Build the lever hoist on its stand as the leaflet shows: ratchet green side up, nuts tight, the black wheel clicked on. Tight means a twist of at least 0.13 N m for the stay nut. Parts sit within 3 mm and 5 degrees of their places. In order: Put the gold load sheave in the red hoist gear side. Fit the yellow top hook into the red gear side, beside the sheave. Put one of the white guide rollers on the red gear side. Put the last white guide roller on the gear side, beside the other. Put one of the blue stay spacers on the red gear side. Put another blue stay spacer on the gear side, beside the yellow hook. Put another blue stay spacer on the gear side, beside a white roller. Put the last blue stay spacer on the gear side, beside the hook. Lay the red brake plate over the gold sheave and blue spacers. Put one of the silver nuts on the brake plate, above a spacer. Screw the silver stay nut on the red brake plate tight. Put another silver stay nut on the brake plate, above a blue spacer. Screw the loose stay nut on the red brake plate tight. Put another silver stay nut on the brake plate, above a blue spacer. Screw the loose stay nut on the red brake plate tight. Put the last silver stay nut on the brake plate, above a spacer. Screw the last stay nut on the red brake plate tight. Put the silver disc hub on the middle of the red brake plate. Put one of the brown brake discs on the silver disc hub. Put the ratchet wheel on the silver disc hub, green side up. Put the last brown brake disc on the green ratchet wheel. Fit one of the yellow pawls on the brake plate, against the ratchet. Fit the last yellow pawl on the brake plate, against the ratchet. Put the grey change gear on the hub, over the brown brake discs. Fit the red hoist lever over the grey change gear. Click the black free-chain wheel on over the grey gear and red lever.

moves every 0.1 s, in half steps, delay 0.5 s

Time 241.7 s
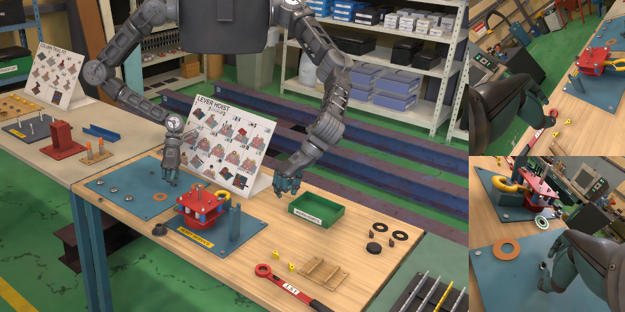C528 R444737636500600500486500401016t517525606i517569608m507544574r490540566e372646689 L538686541500600500593500537016t515475625i515430625m506457574r490460566e584621632

R500508500
R500506500
R500506500
R500506500
R500508500
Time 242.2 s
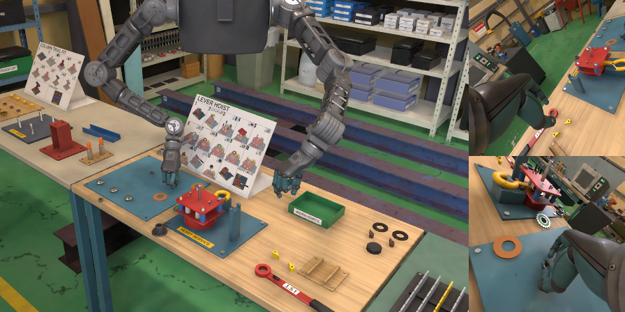C528 R444741636500600500486500401016t517525606i517569608m507544574r490540566e373647688 L538686541500600500593500537016t515475625i515430625m506457574r490460566e584621632

R498508500
R500508500
R500500502
hold
Ri499501501
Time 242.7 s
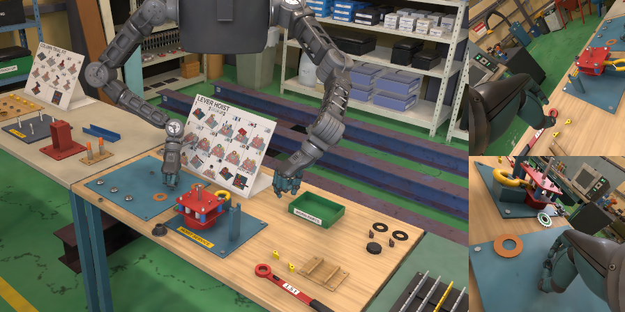C528 R445742635500600500486500401016t517525606i517569608m507544574r490540566e373648688 L538686541500600500593500537016t515475625i515430625m506457574r490460566e584621632

hold
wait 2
Rt501505500i501496501
hold
Ri501495500
Rt500502500i500495500
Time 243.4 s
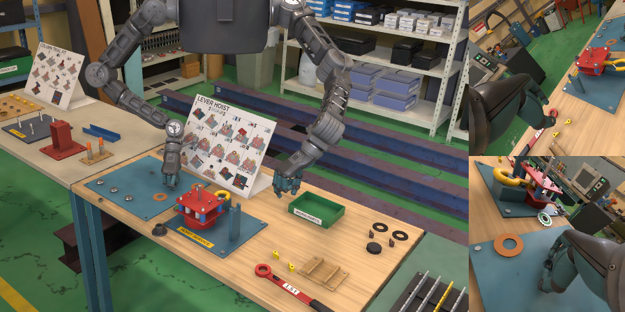C528 R445742636500600500486500401016t517525606i517568607m507544574r490540566e374648688 L538686541500600500593500537016t515475625i515430625m506457574r490460566e584621632

Ri500495500
R500500500t500502500i500495500
Rt500501500i500500501
Rt500501499i500499499
Rt501503498i501497498m500500497r500500497
Rt501504498i501495498
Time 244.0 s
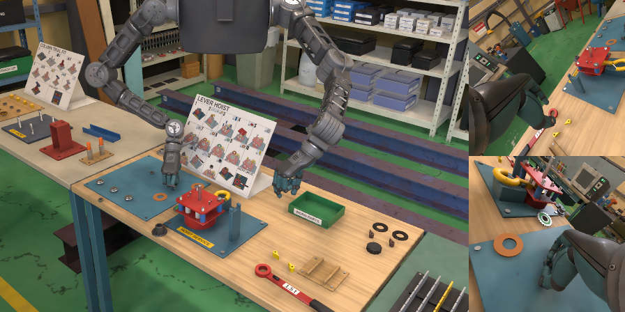C528 R444742636500600500486500401007t518531606i518562607m507544574r490540566e374648688 L538686541500600500593500537016t515475625i515430625m506457574r490460566e584621632

Rt500505498i501494498m500500497r500500497
Rm500500497r500500497
Rm500500497
Rm500500497r500500497
Rm500500497r500501497
hold
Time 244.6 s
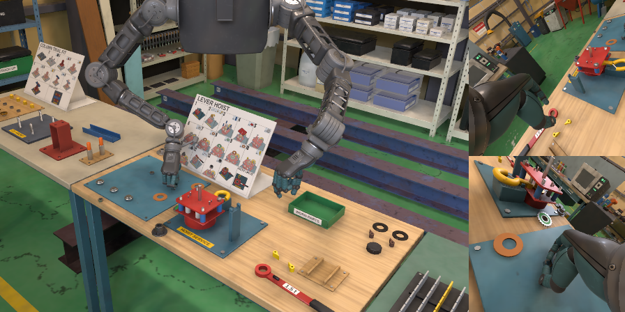C528 R444742636500600500486500401005t518532606i518560607m507544572r490540563e374648688 L538686541500600500593500537016t515475625i515430625m506457574r490460566e584621632

Ri501494497m500500497r500501498
R500498500
R500480500500496500500
R500458498500492500500m500501498r500501499
R501432492500482500500
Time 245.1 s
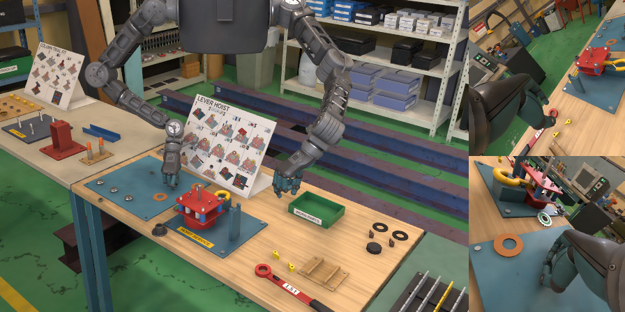C528 R444742636500600500486500401005t518532606i518560608m507544567r490541559e374648688 L538686541500600500593500537016t515475625i515430625m506457574r490460566e584621632

R506420483500472500500
R511418473500464500500
R513426467500460500500
R516436460500460500500
R518444458500460500500e480462458
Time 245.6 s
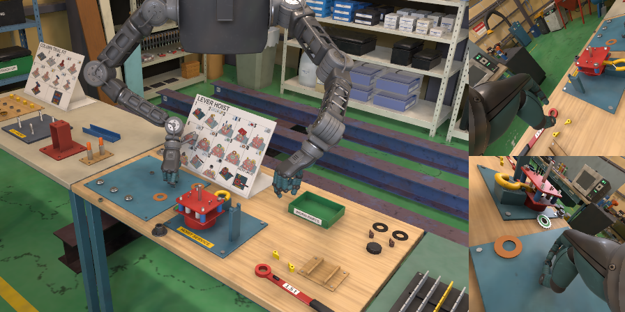C528 R444738636500600500489500401005t518532606i518560608m507545564r490542557e372646688 L538686541500600500593500537016t515475625i515430625m506457574r490460566e584621632

R520452454500458498500
R520458452500458498500
R520466452500460500500
R522470452500460500500
R519474450500460500500
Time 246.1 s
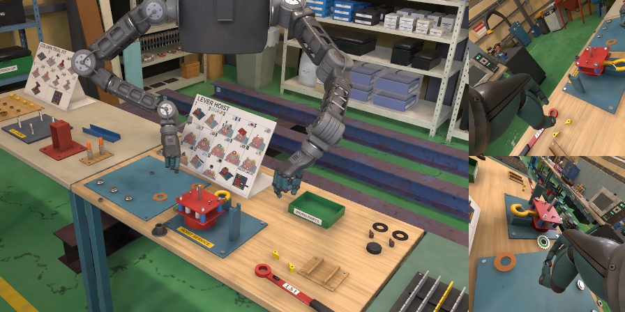C528 R447720629500600500518500402006t518532606i518560608m507545563r490542556e363636682 L538686541500600500593500537016t515475625i515430625m506457574r490460566e584621632

R519476448500460500500
R521478450500460500500
R521480450500458498500
R521484450500458500500
R519486448500460500500
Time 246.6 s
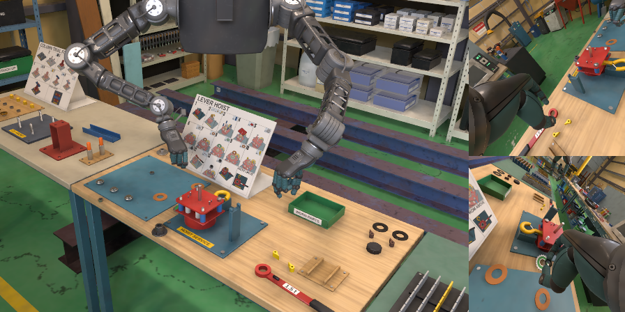C528 R453710617500600500552500414006t518532606i518560608m507545563r490542556e361629671 L538686541500600500593500537016t515475625i515430625m506457574r490460566e584621632

R523488448500460500500
R521490446500460500500
R523492444500460500500
R523494444500460500500
R525494441500458500500
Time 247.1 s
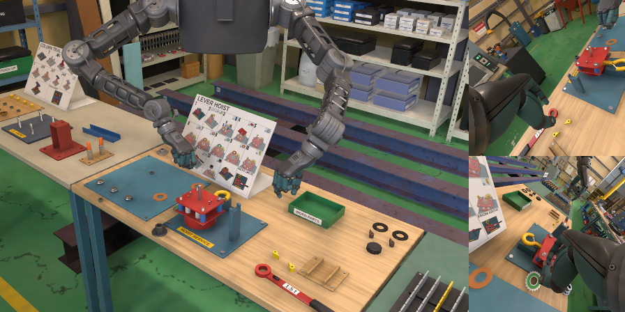C528 R458704604500600500578500438006t518532606i518560608m507545563r490542556e364624659 L538686541500600500593500537016t515475625i515430625m506457574r490460566e584621632

R525496441500458500500
R526500437500458500500
R528504435500460500500
R530508431500460500500
R529512429500462500500
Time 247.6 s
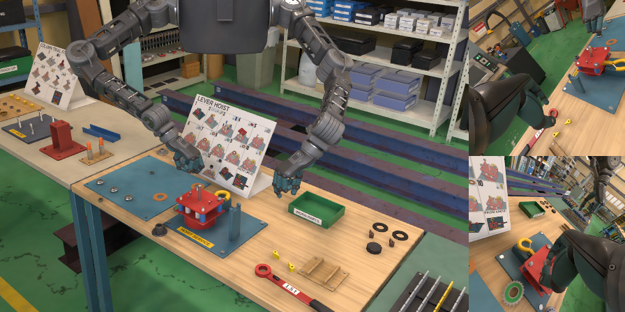C528 R464702590500600500595500468006t518532606i518560608m507545563r490542556e372621644 L538686541500600500593500537016t515475625i515430625m506457574r490460566e584621632

R528524433498466500500
R525534443498470500500
R515546464498478502500
R506548483498486502500
R498542496
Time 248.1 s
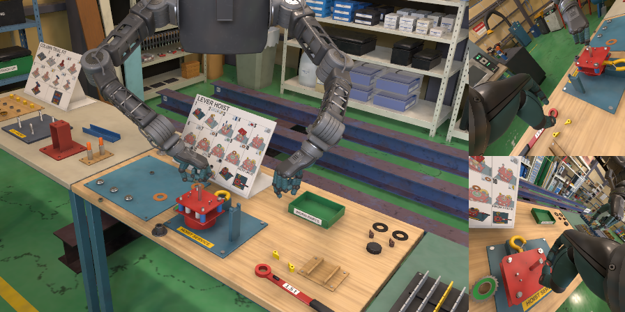C528 R470702575500600501600500503006t518532606i518560608m507545563r490542556e389625632 L538686541500600500593500537016t515475625i515430625m506457574r490460566e584621632

R498530500
R498516498
R500506498500500500500e506496495
hold
hold
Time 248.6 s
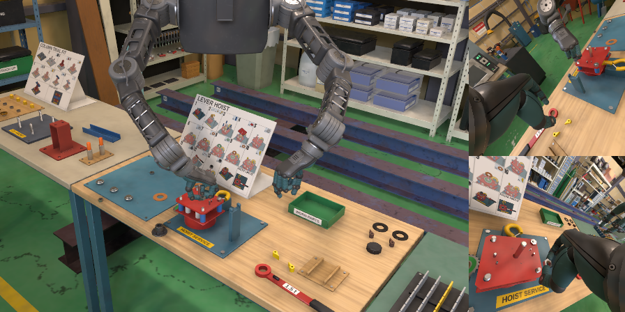C528 R476711563500600500597500526006t518532606i518560608m507545563r490542556e413629625 L539686541500600500593500537016t515475625i515430625m506457574r490460566e584621632

hold
hold
hold
Re505516510
Re507526515
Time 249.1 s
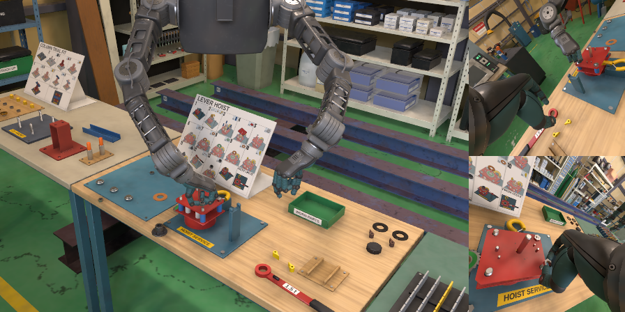C528 R475715563500600500596500526006t518532606i518560608m507545563r490542556e416630625 L538686541500600500593500537016t515475625i515430625m506457574r490460566e584621632

R502500500e512528517
Re511526515
Re514526517
Re516526517
Re518524516
Re520522516
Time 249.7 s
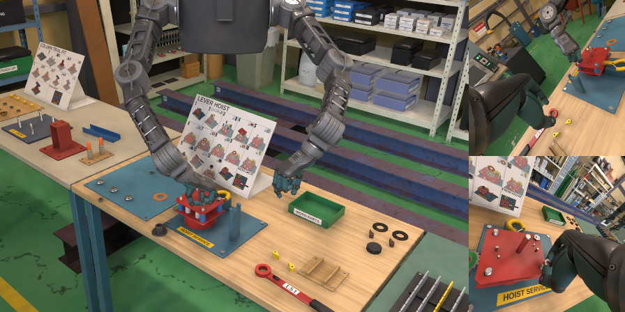C528 R475715563500600501596500527006t518532606i518560608m507545563r490542556e417633626 L538686541500600500593500537016t515475625i515430625m506457574r490460566e584620632

R500498498e522520516
Re524518516
Rt499504498i501493496r500501499e525518514
Re523514514
hold
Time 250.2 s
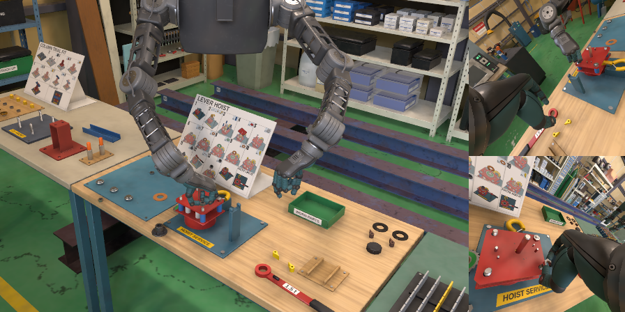C528 R476715563500600501596500526006t518532606i518560608m507545563r490542556e420639630 L538686541500600500593500537016t515475625i515430625m506457574r490460566e584621632

hold
hold
R500500500t501504498i501494498
R500504502
R500508502
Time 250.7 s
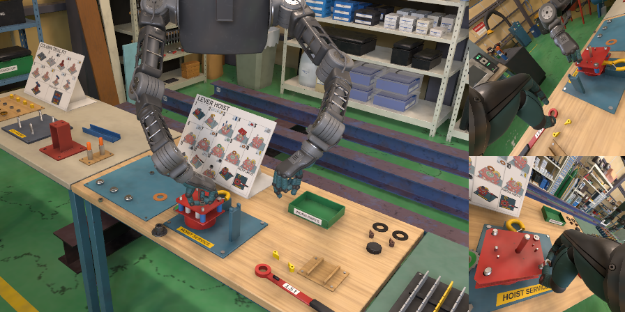C528 R475715563500600501596500526006t517532606i518560608m507545563r490543555e426644634 L538686541500600500593500537016t515475625i515430625m506457574r490460566e584621632

R498510504
R500508502
R500508502
R500508500
R500510500
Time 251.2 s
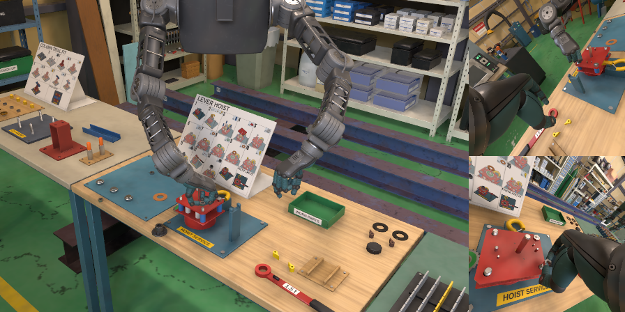C528 R475715564500600501596500527006t518532606i518560608m507545563r490543555e427644634 L538686541500600500593500537016t515475625i515430625m506457574r490460566e584621632

R500508500
R500508500
R500510500
R500500500
hold
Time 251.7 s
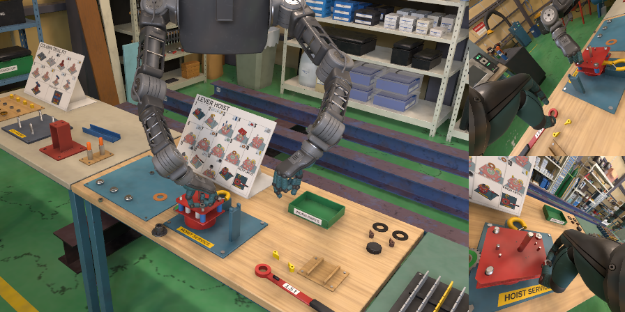C528 R475718564500600501596500527006t518532607i518560608m507545563r490543555e427644634 L538686541500600500593500537016t515475625i515430625m506457574r490460566e584621632

R500498502
hold
hold
hold
hold
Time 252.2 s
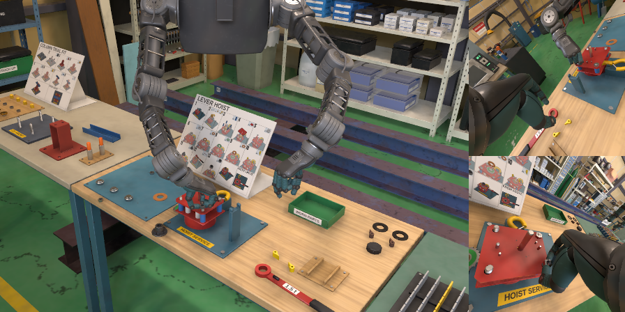C528 R475718564500600501596500527005t518532606i518560608m507545563r490543555e428643634 L538686541500600500593500537016t515475625i515430625m506457574r490460566e584621632

R500502500
R500504500
R500504500
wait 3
R498502498500538500500t500506497i502492496
R498502498500578500500t500507497
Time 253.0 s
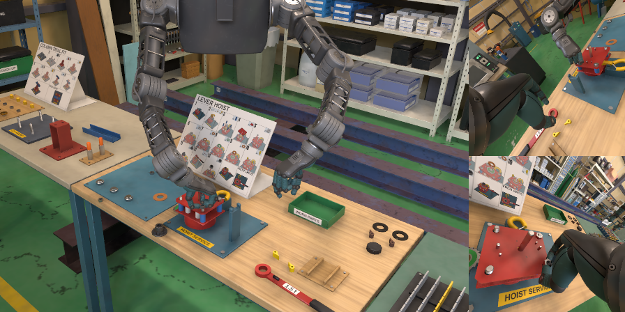C528 R476719564500600501596500527005t518532606i518560608m507545563r490543555e428644634 L538686541500600500593500537016t515475625i515430625m506457574r490460566e584621632

R496504502500604498500
R498500500500610498500
R498500500500614498500
R498500500498616498500e519552595
R498498500498612498500
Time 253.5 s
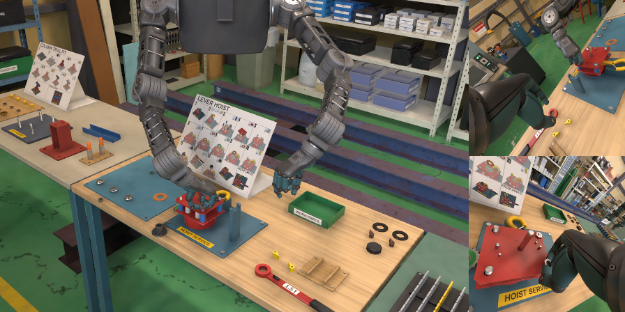C528 R476719563500600501598500519005t518532606i518560608m507545563r490543555e426645636 L539686541500600500593500537016t515475625i515430625m506457574r490460566e584621632

R498498500498606498500
R498498500500600500500e582520554
R500500502500598502500e565508530
R500500502500598502500e540498500
R500500500498580502500e521494484
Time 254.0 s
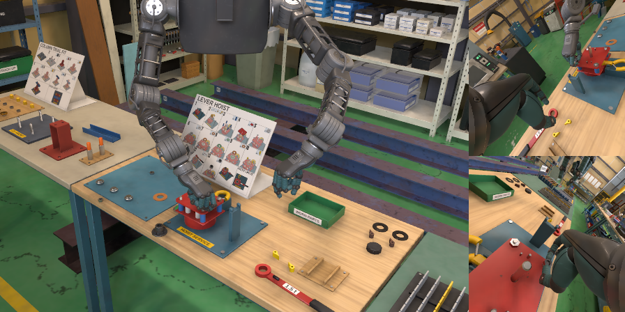C528 R475719564500600501573501432005t518533606i519560608m507545563r490543555e420661659 L538686541499600500593500537016t515475625i515430625m506457574r490460566e584621632

R500500500498544502500
R500500500
R500500500500502500500
hold
hold
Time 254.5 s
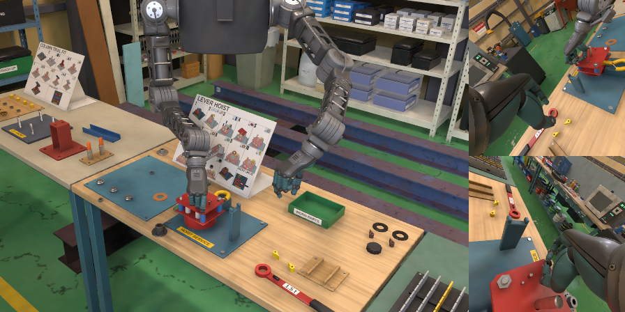C528 R474719564501600500494500400005t518533606i519560608m507545563r490543555e435666670 L538686541500600500593500537016t515475625i515430625m506457574r490460566e584621632

R500500500500494500500t501505498i500494497e485498495
R500498500500482500500t500502499i500497499e463498487
R498500498500448502500t500499500i500501500e426496481
R500500498502414502500t500497500i501503500
R498500498502396502500t499495500i500504499
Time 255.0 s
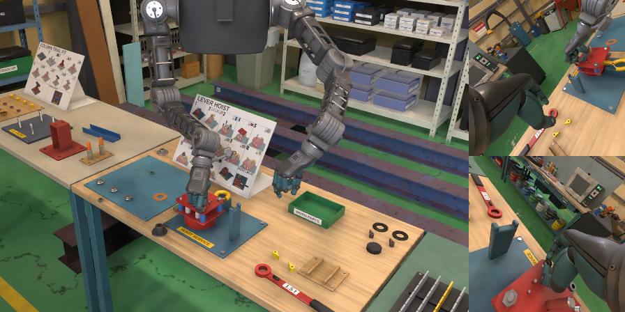C528 R474719564501600499475499403005t518533606i519560608m507545563r490543555e436665669 L538686541500600500593500537016t515475625i515430625m506457574r490460566e584621632

R502498498500392500500t499494501i499506499m500499505r500498504
R502500498500394498500t500498500i499504500m500499506r500499505
R500500498500396498500m500500506r500499505
R500500498500400498500i499500500m499500506r500499506
R502500498500402498500m499499505r500499505
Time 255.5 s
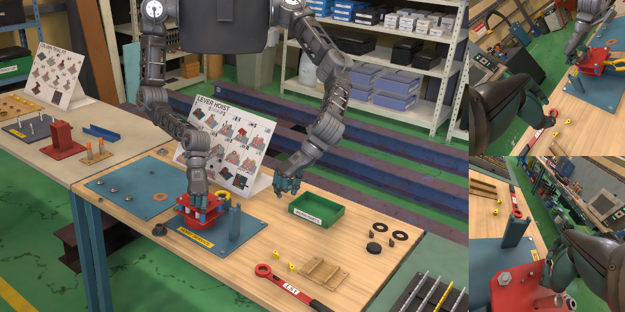C528 R474719564500600500516500401008t518531606i519562608m507545563r490543555e424664665 L538686541500600500593500537016t515475625i515430625m506457574r490460566e584621632

R504500498502400500500m500499504r500499504e527446421
R504498498500402500500
R502496496500414500500
R504498502502430498500t500505500i501495500
R502498502502454500500
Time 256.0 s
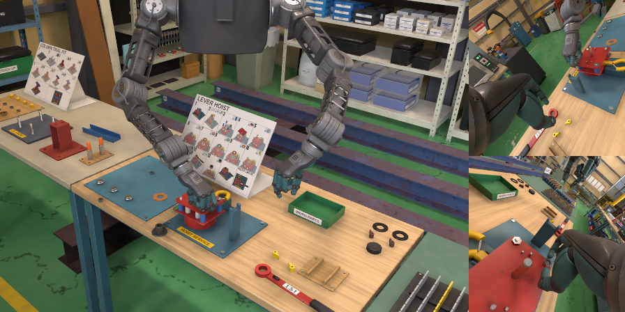C528 R475719564499600500587500450013t518527606i517567608m506544571r490541563e407654650 L538686541500600500593500537016t515475625i515430625m506457574r490460566e584621632

R500498500500478500500i501495500
R498500500500498502500t500499500
R500500500500520500500t500499499i500497498
R498502500500556500500t500503498i500494497m500500497r500500497
R496502502500588500500t500506497i501493496
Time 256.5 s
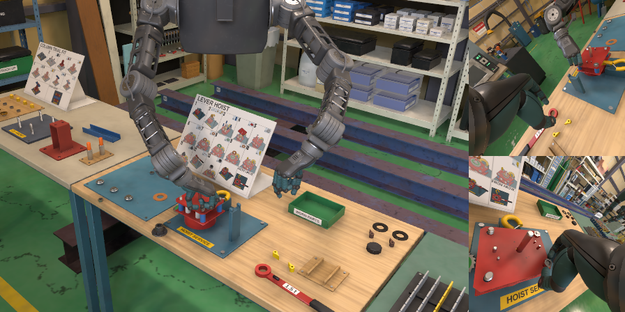C528 R475719564500600500598500520009t518530606i518564608m506543574r490540566e419642633 L538686541500600500593500537016t515475625i515430625m506457574r490460566e584621632

R496502502500598500500m500500497r500500497
R496500502500596498500t501506498i501492497m500500497r500500497
R496500502500592498500m500500497e470536563
R498500502500592498500m500500497r500500497
R498502502500592498500m500500497r500501497
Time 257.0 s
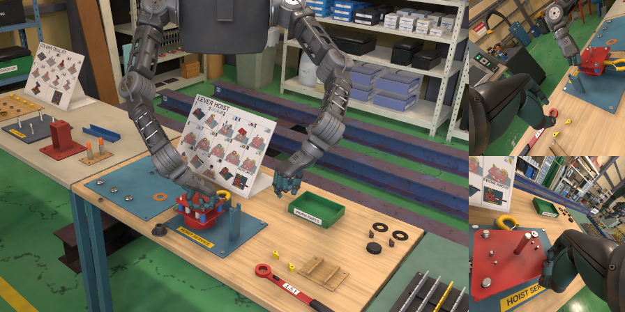C528 R475719563500600500600500501006t517532606i518561607m507543572r490540564e417644635 L539686541500600500593500537016t515475625i515430625m506457574r490460566e584621632

R500502502498594498500m500500497
R500502502498602498500
R500500504500606500500t501506497m500500497r500501498
R500500504500596500500e570522519
R500502502500578500500e539500488
